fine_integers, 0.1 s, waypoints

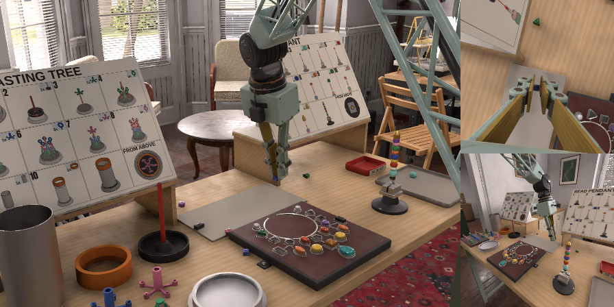R 837 -406 81, 6 -23 -97, -99 -10 -4, 12. Base. Camera 7 457 559, 72 -60 -34, -65 -76 -2
83726,-40613,8108,22127,-20156,3015,1244,0,0,0

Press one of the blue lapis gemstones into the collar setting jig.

74321,-38395,9108,22106,-20211,2382,700,-15,-20,-2
